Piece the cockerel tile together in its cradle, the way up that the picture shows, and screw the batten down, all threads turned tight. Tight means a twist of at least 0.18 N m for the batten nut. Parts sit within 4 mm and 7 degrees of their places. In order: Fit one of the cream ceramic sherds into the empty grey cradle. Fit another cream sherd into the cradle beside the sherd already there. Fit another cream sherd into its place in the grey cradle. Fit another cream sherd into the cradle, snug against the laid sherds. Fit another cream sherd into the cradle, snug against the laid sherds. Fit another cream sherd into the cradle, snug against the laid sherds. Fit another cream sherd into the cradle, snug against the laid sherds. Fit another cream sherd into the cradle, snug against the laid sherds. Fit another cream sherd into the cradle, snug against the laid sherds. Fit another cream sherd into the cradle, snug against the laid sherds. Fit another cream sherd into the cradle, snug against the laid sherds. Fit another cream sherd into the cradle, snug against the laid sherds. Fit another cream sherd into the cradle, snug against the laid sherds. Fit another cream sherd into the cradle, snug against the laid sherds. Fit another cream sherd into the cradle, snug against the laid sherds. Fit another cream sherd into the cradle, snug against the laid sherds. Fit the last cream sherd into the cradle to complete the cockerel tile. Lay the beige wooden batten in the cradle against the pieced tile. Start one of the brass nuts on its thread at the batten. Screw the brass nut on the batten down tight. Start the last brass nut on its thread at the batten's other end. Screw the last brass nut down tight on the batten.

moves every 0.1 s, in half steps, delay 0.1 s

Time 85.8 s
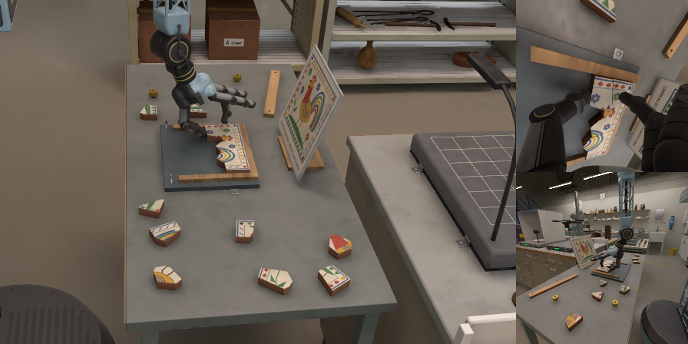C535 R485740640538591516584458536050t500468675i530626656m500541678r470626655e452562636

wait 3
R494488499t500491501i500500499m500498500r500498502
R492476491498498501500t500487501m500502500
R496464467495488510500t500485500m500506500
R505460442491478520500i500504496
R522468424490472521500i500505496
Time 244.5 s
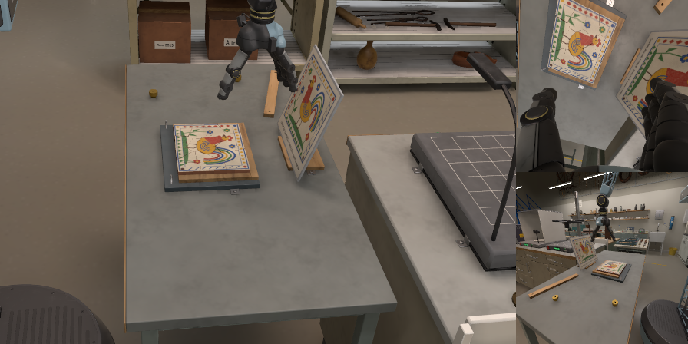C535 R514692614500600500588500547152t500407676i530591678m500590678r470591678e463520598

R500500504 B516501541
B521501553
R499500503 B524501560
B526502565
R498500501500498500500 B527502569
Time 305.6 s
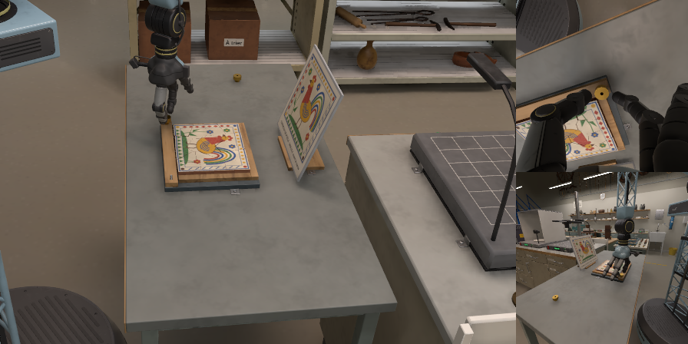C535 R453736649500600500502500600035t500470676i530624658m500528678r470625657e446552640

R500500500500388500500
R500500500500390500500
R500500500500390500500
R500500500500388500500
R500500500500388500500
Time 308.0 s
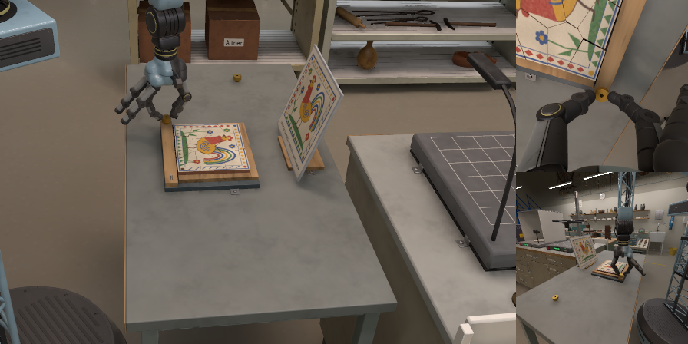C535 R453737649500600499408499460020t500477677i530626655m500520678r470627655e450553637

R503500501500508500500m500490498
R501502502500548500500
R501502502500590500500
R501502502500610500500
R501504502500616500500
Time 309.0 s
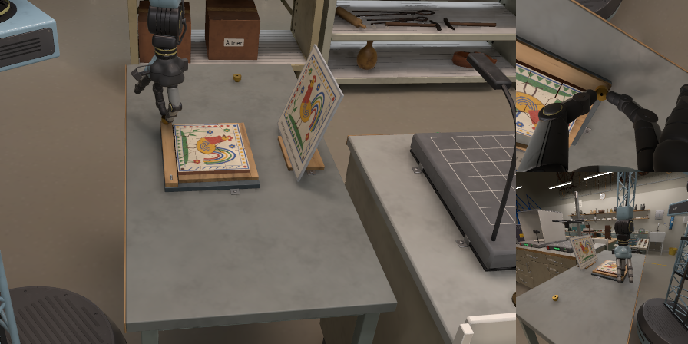C535 R453736650499600500467500594014t500479676i530626655m500517678r470627655e447552640

R502506499499616498500
R501506497498614501500
R499506498498614501500
R499506498500616500500
R499506498500616500500
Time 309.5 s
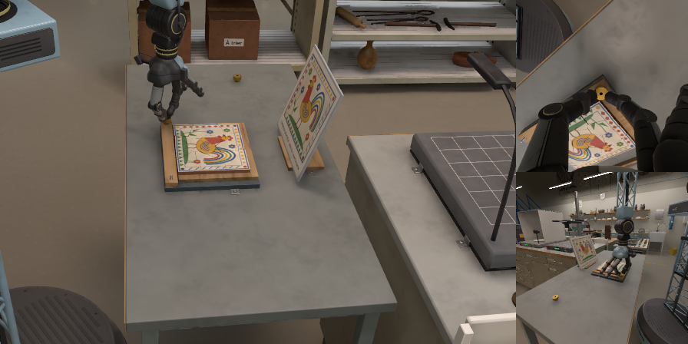C535 R454736649500600500568500573012t500479676i530626655m500515677r470627655e446552641

R499506498500614500500
R497506499498614501500
R496506500498614501500
R497506502500614500500
R497506499500616500500
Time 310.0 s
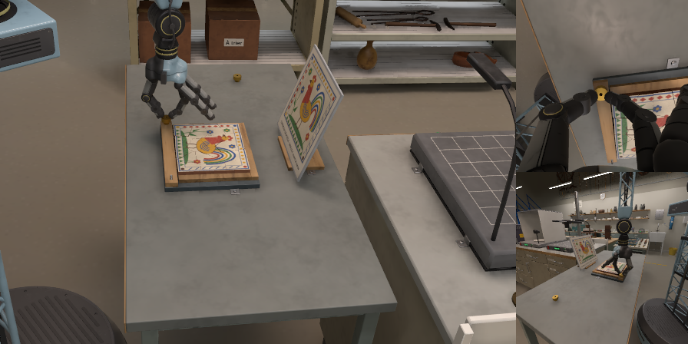C535 R454736650500600500597500475010t500481676i530626655m500515677r470627655e445552641

R497506499500616500500
R497506499498614501500
R497506499498614501500
R496506500500614500500
R497506502500608500500
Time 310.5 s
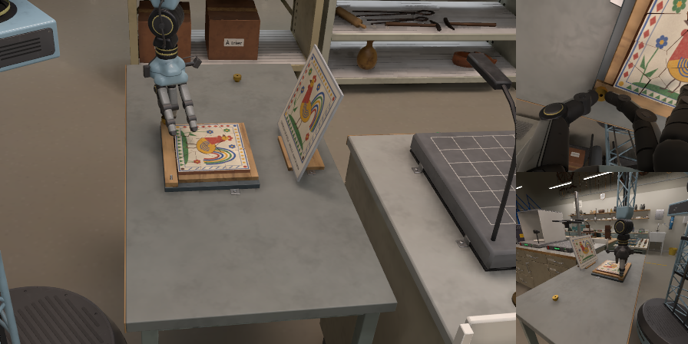C535 R454736649500600500523500403010t500482675i530626655m500515677r470627655e444552642

R497506502500568500500
hold
hold
R498506504501498502500t500496501m500504501
R498504504501490502500t500499500m500501500
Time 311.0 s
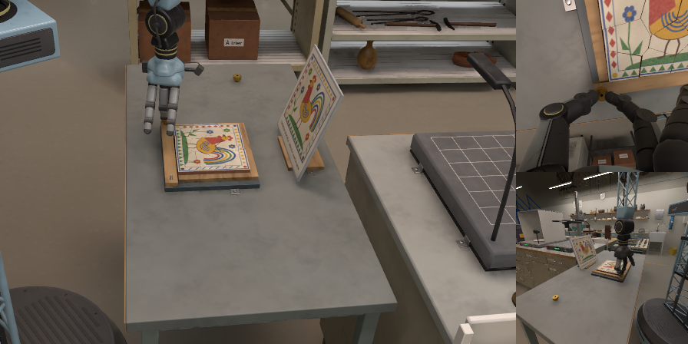C535 R454736649500600500494500400011t500482675i530626655m500516677r470627655e443552643

R498502501501452502500
R497500499500414500500
R502498499500398500500m500500501
R500500500500396500500t500499500m500501500
R500500500501396502500t500496500m500503500
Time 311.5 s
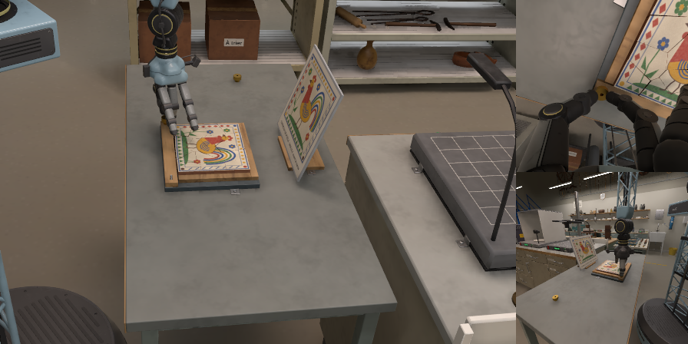C535 R453736649500600499563500422013t500481675i530626655m500517678r470627655e444552642

R499500498501396502500t500492500i500499501m500507500r500499501
R499500498502396499500t500490500m500510500
R499500498502396499500i500499501r500498501
R502500499500398500500i500499501m500505500r500499501
R502500499500398500500
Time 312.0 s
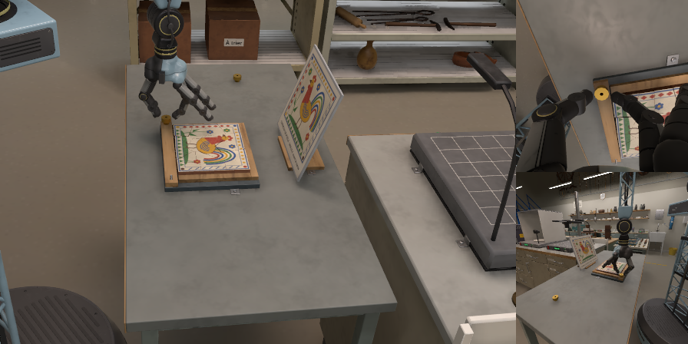C535 R453736649500600500599500511033t500471676i530625656m500527678r470625656e445552641

R500500500500396500500
R500500500500396500500
R500500500500398500500
R500502500500398500500
R500510500500398500500
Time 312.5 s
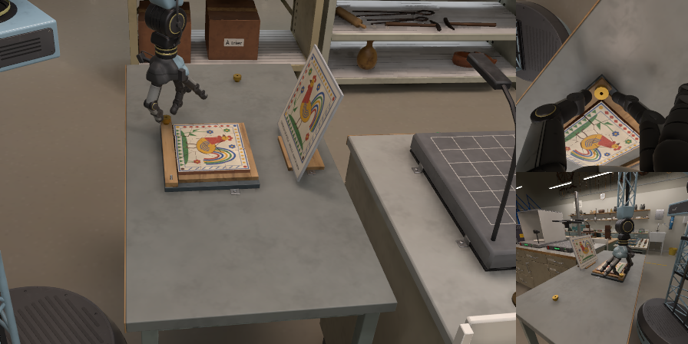C535 R453736649500600500545500590034t500470676i530625657m500528678r470625656e446552640

R500518500500404500500
R500514500500440500500
hold
hold
Rt500501500m500499500
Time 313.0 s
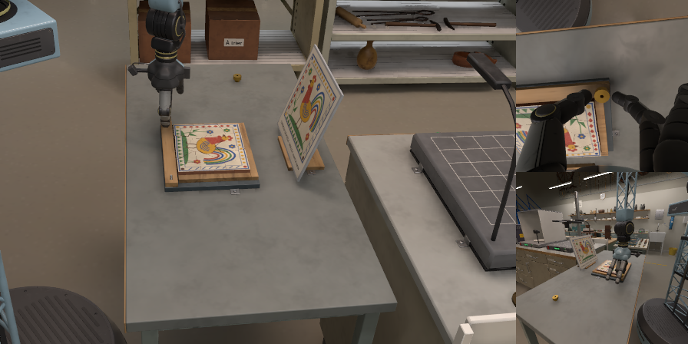C535 R453739649500600500500500600034t500470676i530625657m500528678r470625656e446554641

Rt500504500m500496500
hold
Rt500504500m500496500
Rt500504500m500496500
Rt500504500m500496500
Rt500500501m500499500
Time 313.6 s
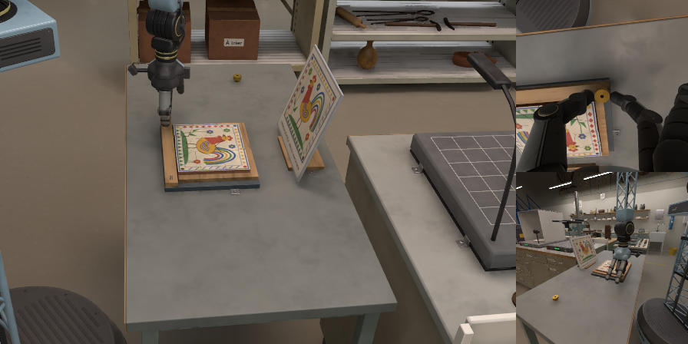C535 R453739649500600500500500600025t500475676i530625657m500523678r470625656e446554641

Rt500509497i500497502m500485495r500496504
Rt500519492i500494505m500471487r500493506
Rt500526488i500493506m500462480r500493506
Ri500492506r500492506
Rt500526489i500492506m500462481r500492506
Ri500492506r500492506
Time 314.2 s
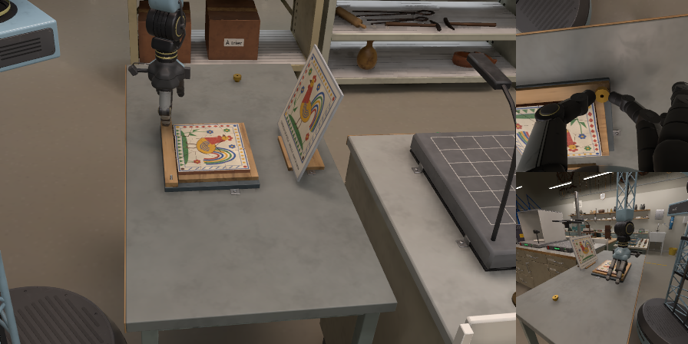C535 R454739649500600500500500600020t500477675i530616664m500521677r470616664e446554641

R497500499i500492505r500492505
Ri500492505r500492505
R498500501500506500500i500492505r500492505
R498500501500536500500i500492505r500492505
R498500501500568500500i500492504r500494503
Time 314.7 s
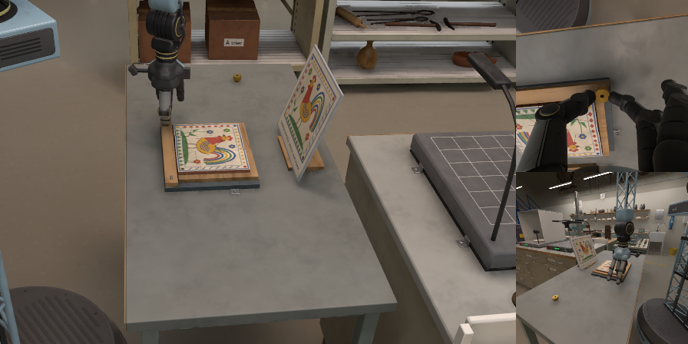C535 R454739649500600500505500600020t500477675i530604672m500521677r470604672e446554642

R498500501500584500500
R498500501500582500500
R498500501500552500500i500497501r500497501
R498500504500520500500
Rr500496501
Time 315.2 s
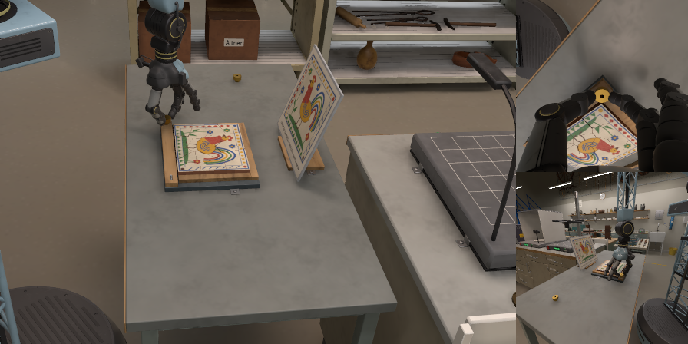C535 R454739649500600500561500579020t500477675i530596676m500521677r470597675e446554642

hold
R499500503
hold
R499498503500504500500
R499498503500530500500
R499500503500550500500
R499500503500538500500
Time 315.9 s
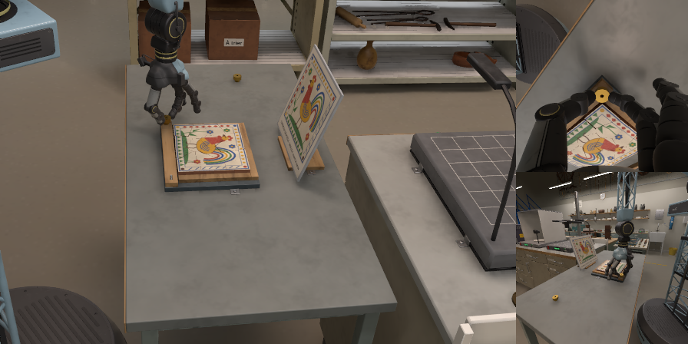C535 R453739649500600499572500569020t500477675i530595676m500521677r470594676e446554642

hold
hold
R499500503500530500500
R499500503500554500500
R499500503502540499500
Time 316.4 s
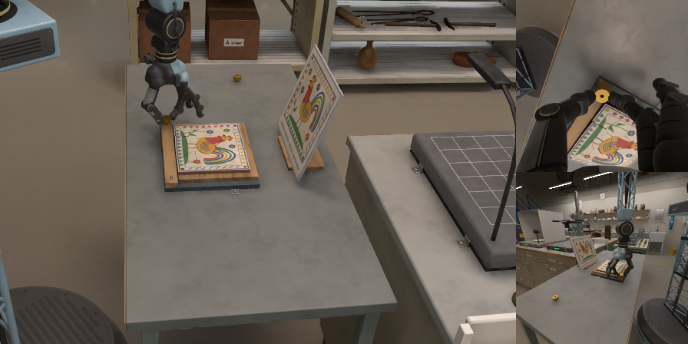C535 R453739649500600499587501549020t500477675i530595676m500521677r470594676e446554642

R499498503502516499500
hold
hold
R502500503501498502500t500520492m500470487
R502500503501490502500t500507498m500489497
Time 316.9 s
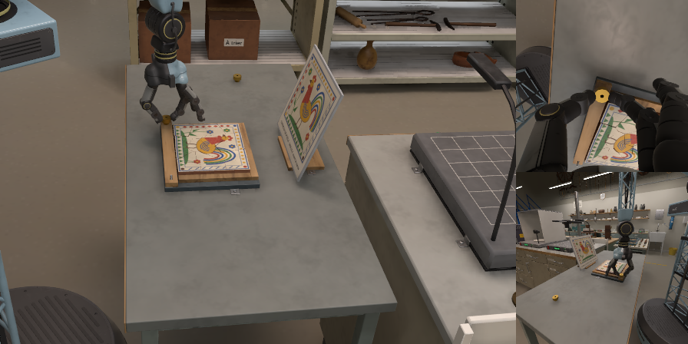C535 R453739649500600500593500538020t500477675i530595676m500521677r470594676e447554641

R500498504500454500500t500499500m500500501
R500500504500416500500m500501500
R499500503500400500500
R500500500502398499500t500500499m500500499
R500500500502398499500t500498499i500502499m500503499r500502499
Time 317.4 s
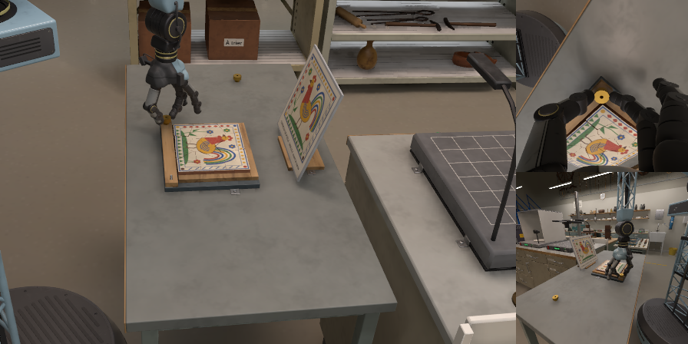C535 R453739649500600500553500585025t500474676i530595676m500523678r470594676e446554641

R500500500500406500500t500497499m500504499
R500500500500442500500t500497500m500503500
R500500500500480500500
Ri500514493m500501501r500513494
Rt500499501i500520488m500501501r500516491
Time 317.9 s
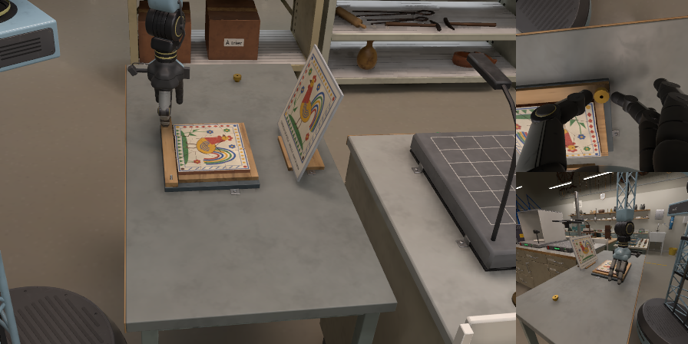C535 R453739650500600500499500600032t500471675i530597675m500526677r470596675e446554641

Ri500525483m500500501r500526483
Rt500503501m500496501
Rt500504500m500495500
Rt500505500m500494500
Rt500505500m500494500
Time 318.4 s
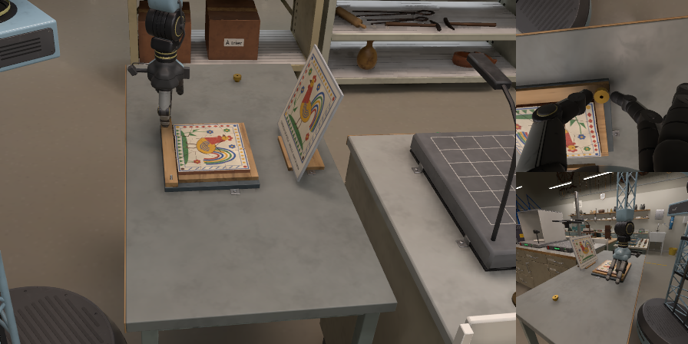C535 R453739650500600500500500600027t500473676i530624657m500524678r470624658e446554642

Rt500501500m500499500
Rt500509497i500498501m500484494r500498501
Rt500519492i500495504m500470486r500495504
Rt500527488i500493506m500460478r500493506
Ri500492506m500461479r500492506
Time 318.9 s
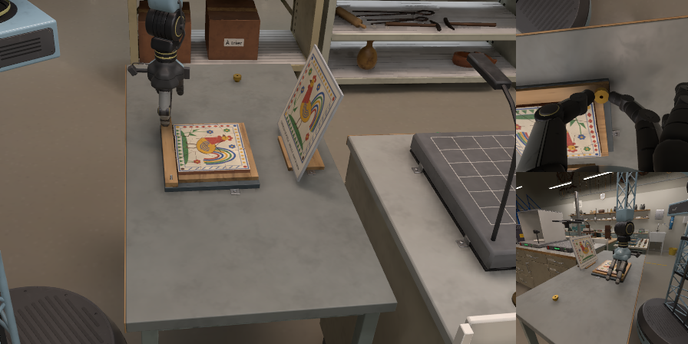C535 R453739650500600500500500600021t500476675i530620661m500520678r470620661e446555642

Rt500527488i500492506m500461479r500492506
Ri500492506r500492506
Rt500524490i500492505m500464482r500492505
Rt500519493i500492505m500471487r500492505
R498498501t500513496i500492505m500479492r500492505
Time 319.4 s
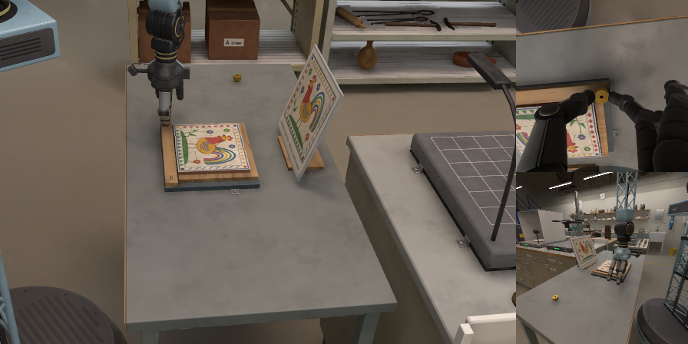C535 R453739650500600500500500600021t500476675i530607670m500520678r470607670e446555642

R498496501t500512496i500492505m500481493r500492505
R497496499i500492505r500492504
Rt500516495i500495502m500477491r500495502
Rt500518493i500498501m500473488r500497501
Rt500521492m500469486r500497501
Rt500523490i500498501m500465483r500497501
